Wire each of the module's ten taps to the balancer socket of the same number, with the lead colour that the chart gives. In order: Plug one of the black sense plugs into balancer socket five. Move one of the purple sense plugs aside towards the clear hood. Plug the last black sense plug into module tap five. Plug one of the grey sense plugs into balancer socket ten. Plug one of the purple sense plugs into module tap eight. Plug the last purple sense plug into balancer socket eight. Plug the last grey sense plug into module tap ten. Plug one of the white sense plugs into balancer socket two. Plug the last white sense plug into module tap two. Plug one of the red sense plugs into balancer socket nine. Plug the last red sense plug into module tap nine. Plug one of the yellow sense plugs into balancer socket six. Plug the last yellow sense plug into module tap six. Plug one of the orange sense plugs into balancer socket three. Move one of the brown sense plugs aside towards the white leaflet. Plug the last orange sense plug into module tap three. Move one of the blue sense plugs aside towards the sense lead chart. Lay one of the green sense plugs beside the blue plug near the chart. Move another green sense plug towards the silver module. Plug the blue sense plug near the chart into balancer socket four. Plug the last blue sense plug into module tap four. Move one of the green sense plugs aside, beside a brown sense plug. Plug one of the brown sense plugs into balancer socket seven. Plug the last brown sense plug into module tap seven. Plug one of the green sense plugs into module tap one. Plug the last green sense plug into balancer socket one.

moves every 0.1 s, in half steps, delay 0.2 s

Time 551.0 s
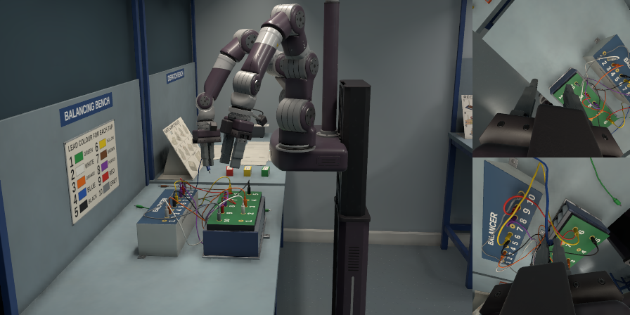C513 R471614697503599484581507559011e509505727 L493587598477597487452500588050e539487648

R462504389526436539500
R433504399521446544500
R404506412515458547500
R390522431509468547500
R396538451507476544500
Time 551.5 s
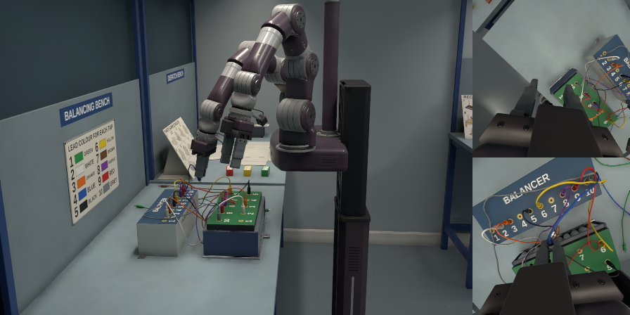C513 R463615669475597507533502594011e513516705 L493587598477597487452500588050e539487648

R435550475507484529500
R473554493508488515500
R496544502507492505500
R503528508
R503514506
